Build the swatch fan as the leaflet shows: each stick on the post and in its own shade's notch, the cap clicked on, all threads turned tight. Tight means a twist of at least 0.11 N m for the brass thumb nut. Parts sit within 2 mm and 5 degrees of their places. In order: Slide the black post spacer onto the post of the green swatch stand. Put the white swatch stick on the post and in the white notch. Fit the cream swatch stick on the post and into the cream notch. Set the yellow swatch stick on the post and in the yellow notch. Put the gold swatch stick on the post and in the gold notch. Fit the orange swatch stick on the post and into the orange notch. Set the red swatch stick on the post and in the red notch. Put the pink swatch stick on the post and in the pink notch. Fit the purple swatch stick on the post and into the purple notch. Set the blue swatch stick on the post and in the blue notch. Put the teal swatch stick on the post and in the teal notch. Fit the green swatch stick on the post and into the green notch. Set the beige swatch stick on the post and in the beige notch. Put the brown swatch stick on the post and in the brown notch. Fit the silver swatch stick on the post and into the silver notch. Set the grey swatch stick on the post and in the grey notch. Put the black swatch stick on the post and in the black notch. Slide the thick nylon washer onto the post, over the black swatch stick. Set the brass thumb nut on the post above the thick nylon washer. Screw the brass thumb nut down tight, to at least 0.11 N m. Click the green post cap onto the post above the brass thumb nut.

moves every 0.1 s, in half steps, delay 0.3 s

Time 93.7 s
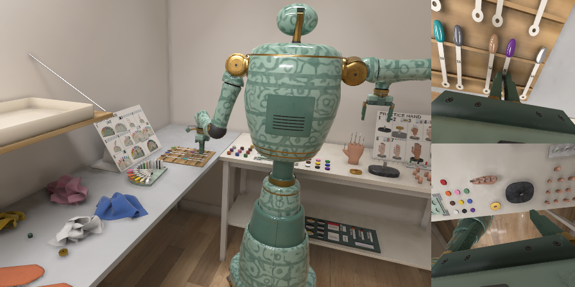C519 R706590627500600500597500476110e719518558 L483658670500600500530500595007e502599600

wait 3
L498488499
L498472499
L498448495
L492428489
L475420473498498499500
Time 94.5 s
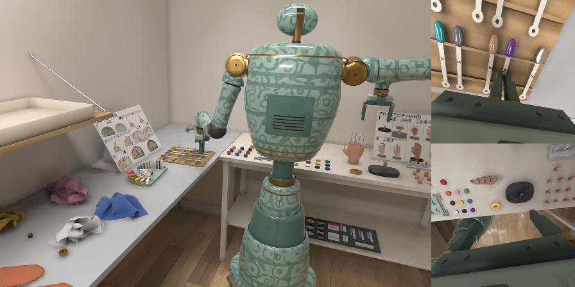C519 R706590627500600500597500476110e719518558 L482657670500600500530500595007e502599600

L458424454498496499500
L438446431499494502500
L421468414499494502500
L414486406498494499500
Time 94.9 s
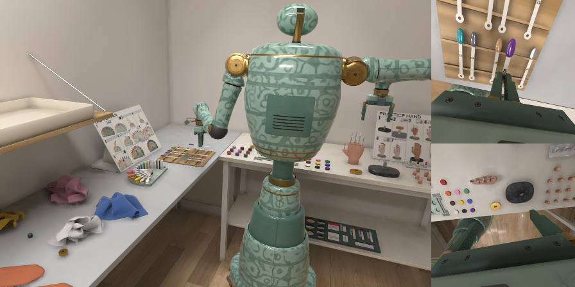C519 R706590627500600500597500476110e719518558 L479642666500600500529500596007e503599598

L412494405498494499500
L412500405500492500500
L412500405499492502500
L412498405499492502500
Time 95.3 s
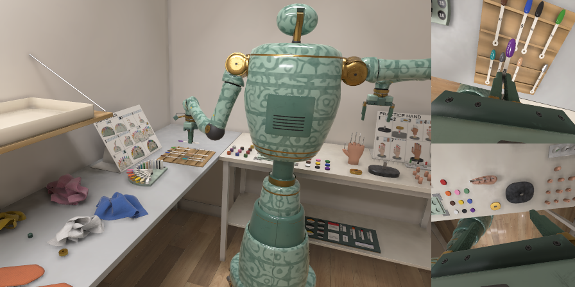C519 R706590627500600500597500476110e719518558 L463636649500600500525500597007e497596586

L411498407499494502500
L411500407499494502500
L413500408500492500500e475476473
L415500409500492500500e474476481
